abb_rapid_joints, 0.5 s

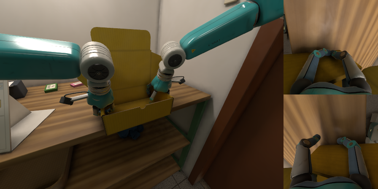R joints 83 49 -100 97 -115 52 130, 532 -205 875, 37 2 -93, -57 80 -20, 72, tips 0 -44 127, 31 0 126, 0 41 124, -46 0 125. L joints 71 19 -78 87 46 -89 -32, 497 44 876, 42 15 -89, 36 88 32, 9, tips 0 6 123, 8 0 122, 0 -16 123, -23 0 124. Torso joints 481. Base. Head -16 28. Camera 161 -25 1103, 85 -24 -46, -27 -96 0
T_ROB_R: MoveAbsJ [82.7,49.1,-100.3,97.0,-115.1,52.3,130.4], vmax, fine, tool0;
T_ROB_R: g_MoveTo 71.6;
T_ROB_R: Set_thumb [0.0,-43.6,126.8];
T_ROB_R: Set_index [31.1,0.0,125.9];
T_ROB_R: Set_middle [0.0,41.4,123.6];
T_ROB_R: Set_ring [-46.1,0.0,125.1];
T_ROB_L: MoveAbsJ [71.3,18.9,-77.7,86.9,46.1,-88.8,-31.9], vmax, fine, tool0;
T_ROB_L: g_MoveTo 8.9;
T_ROB_L: Set_thumb [0.0,6.4,123.0];
T_ROB_L: Set_index [8.4,0.0,122.2];
T_ROB_L: Set_middle [0.0,-15.9,123.2];
T_ROB_L: Set_ring [-23.1,0.0,124.2];
Set_torso [480.6];
Set_base [0.0,0.0,0.0];
Set_head [-15.8,27.8];

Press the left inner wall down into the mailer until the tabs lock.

T_ROB_R: MoveAbsJ [84.6,50.8,-99.1,100.7,-114.5,54.7,131.0], vmax, fine, tool0;
T_ROB_R: g_MoveTo 117.5;
T_ROB_R: Set_thumb [0.0,-61.6,122.8];
T_ROB_R: Set_index [75.0,0.0,117.8];
T_ROB_R: Set_middle [0.0,65.4,121.9];
T_ROB_R: Set_ring [-69.7,0.0,120.8];
T_ROB_L: MoveAbsJ [70.1,18.0,-80.2,85.9,43.1,-87.9,-30.2], vmax, fine, tool0;
T_ROB_L: g_MoveTo 0.0;
T_ROB_L: Set_thumb [1.0,1.0,120.2];
T_ROB_L: Set_index [2.7,0.0,119.5];
T_ROB_L: Set_middle [0.0,-7.7,119.7];
T_ROB_L: Set_ring [-11.6,0.0,119.9];
Set_base [-0.1,0.0,0.0];
